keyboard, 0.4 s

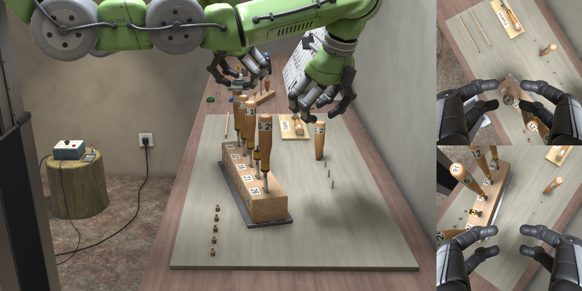R 183 334 965, -18 94 29, 85 0 53, 32, tips 18 -24 131, 18 24 130, -18 24 130, -18 -24 131. L 45 314 1148, 20 94 29, 83 0 -56, 31, tips 18 24 131, 18 -24 131, -18 -24 130, -18 24 130. Base. Camera 535, -1 38 93, 100 3 0

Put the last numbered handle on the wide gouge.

R> f3 s11 x4 thumb 0 2 -1 index 0 -3 -1 middle 0 -4 -1 ring 0 3 -1 L> d2 r7 w2 z3 thumb 0 1 0 index 0 -2 0 ring 0 1 0
